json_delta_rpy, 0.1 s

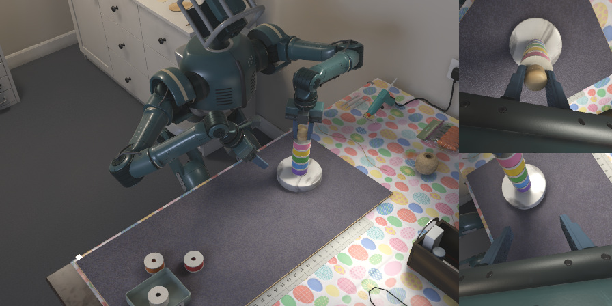R 400 -155 198, 17 57 -80, 96 -28 0, 76. L 417 19 195, 0 0 -100, 79 61 0, 32. Base. Camera 1290 -956 1306, -58 45 -67, 64 77 -3

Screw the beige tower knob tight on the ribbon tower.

{"left": {"grip": 0.19}}
